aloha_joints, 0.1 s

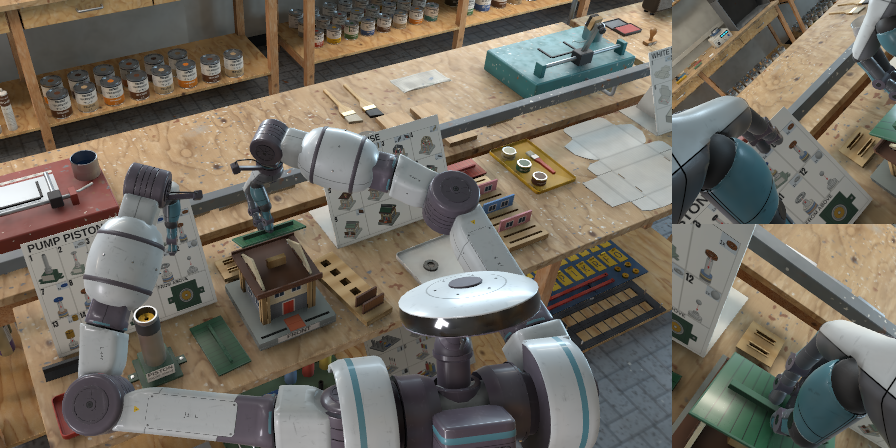R joints 141 -10 -90 57 99 -91 48, 725 313 232, -44 -15 -88, 83 29 -47, 3, tips 21 45 153, 34 68 155, 9 68 154. L joints 102 79 -33 104 80 -91 20, 661 541 304, 0 0 -100, -100 0 0, 119, tips 22 14 152, 30 -130 154, 6 -130 154. Torso joints 335. Camera -663 388 1449, 74 -14 -66, -16 -99 3
[1.776, 1.371, -0.571, 1.809, 1.402, -1.594, 0.342, 1.00, 0.022, 0.014, 0.152, 0.030, -0.130, 0.154, 0.006, -0.130, 0.154, 2.457, -0.167, -1.565, 0.991, 1.731, -1.588, 0.831, 0.02, 0.021, 0.045, 0.153, 0.034, 0.068, 0.155, 0.009, 0.068, 0.154, 0.335]

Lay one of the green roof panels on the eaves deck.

[1.776, 1.370, -0.572, 1.808, 1.401, -1.595, 0.342, 1.00, 0.022, 0.014, 0.152, 0.030, -0.130, 0.154, 0.006, -0.130, 0.154, 2.432, -0.163, -1.564, 1.013, 1.734, -1.592, 0.853, 0.00, 0.022, 0.057, 0.149, 0.033, 0.062, 0.153, 0.008, 0.062, 0.152, 0.335]
